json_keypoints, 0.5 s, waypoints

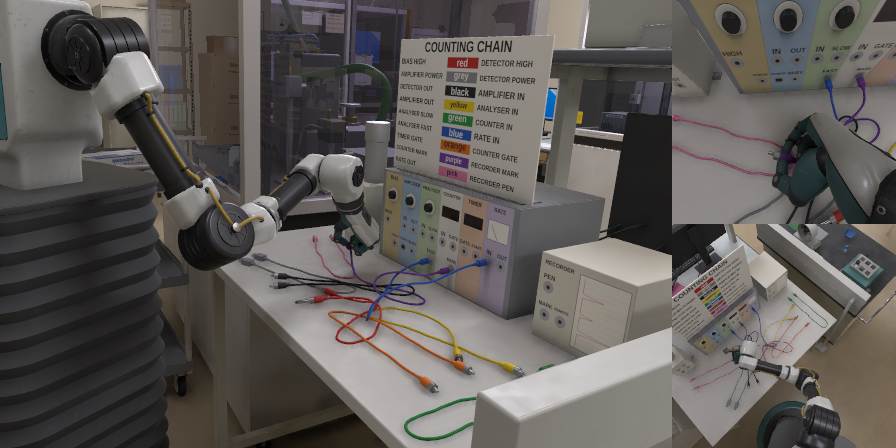R 483 -342 864, 13 57 -81, 62 -69 -39, 2, tips 18 34 106, 19 58 108, 7 45 62, -10 43 56, -22 42 51. Base. Camera -551 -1000 1266, 80 53 -27, 56 -83 3
{"arm": {"points": [468.0, -410.8, 960.7, 476.7, -334.4, 868.0, 490.2, -349.3, 859.5], "thumb": [18.0, 34.4, 106.3], "index": [18.6, 57.6, 108.2], "middle": [6.7, 44.9, 62.0], "ring": [-9.9, 43.4, 55.7], "little": [-22.0, 41.8, 50.7]}, "base": [0.0, 0.0, 0.000]}

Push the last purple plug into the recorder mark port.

{"arm": {"points": [465.6, -414.9, 957.7, 475.8, -339.2, 864.6, 487.7, -353.1, 856.7], "thumb": [18.0, 40.6, 103.3], "index": [19.6, 51.6, 105.1], "middle": [6.6, 44.9, 61.9], "ring": [-10.0, 43.6, 55.5], "little": [-21.7, 41.8, 50.7]}}
